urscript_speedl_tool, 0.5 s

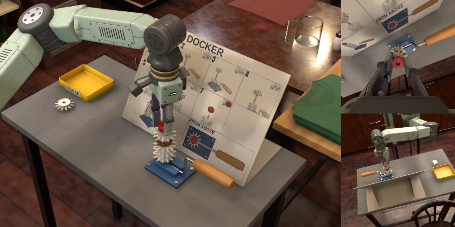R -5 755 870, 0 100 0, 40 0 -92, 28. Camera 1723, 1 64 77, 100 -1 0

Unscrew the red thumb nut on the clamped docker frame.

speedl(in_tool([0.000, 0.000, 0.000, 0.00, 0.00, -2.01]), a=5)
rq_move(201)
